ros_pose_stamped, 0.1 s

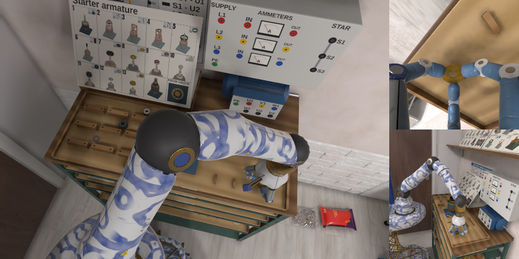R 406 -338 29, 0 1 -100, 97 26 0, 27, tips 0 -22 132, 18 10 133, -19 10 132. Base. Camera 120 -158 797, 48 7 -87, 22 -97 4
pose: {position: {x: 0.4056, y: -0.3379, z: 0.0294}, orientation: {x: -0.608, y: -0.794, z: -0.003, w: 0.002}}
gripper: {position: 0.0268}
thumb: {thumb_x: 0.0000, thumb_y: -0.0223, thumb_z: 0.1322}
index: {index_x: 0.0182, index_y: 0.0098, index_z: 0.1326}
middle: {middle_x: -0.0185, middle_y: 0.0105, middle_z: 0.1323}
base: {forward: 0.0000, left: 0.0000, turn_left: 0.000}

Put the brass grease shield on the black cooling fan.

pose: {position: {x: 0.4107, y: -0.3121, z: 0.0721}, orientation: {x: -0.608, y: -0.794, z: -0.003, w: 0.003}}
gripper: {position: 0.0116}
thumb: {thumb_x: 0.0000, thumb_y: -0.0199, thumb_z: 0.1307}
index: {index_x: 0.0139, index_y: 0.0077, index_z: 0.1300}
middle: {middle_x: -0.0143, middle_y: 0.0080, middle_z: 0.1297}
base: {forward: 0.0000, left: 0.0001, turn_left: 0.000}
